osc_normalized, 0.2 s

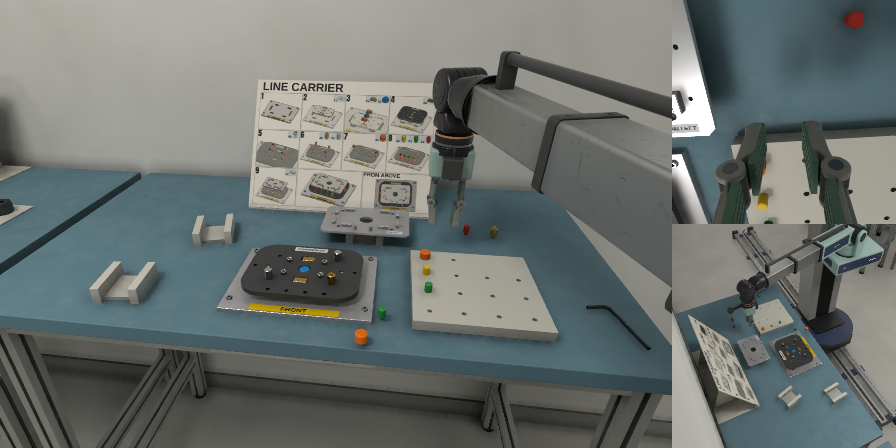R 285 -754 924, 0 0 -100, -100 3 0, 26. Base. Camera 385 -22 1279, 12 -88 -46, -99 -14 0

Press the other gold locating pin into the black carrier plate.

[-0.238, -0.133, -0.005, 0.000, 0.000, 0.000, 0.45, 0.000, 0.000, 0.000]
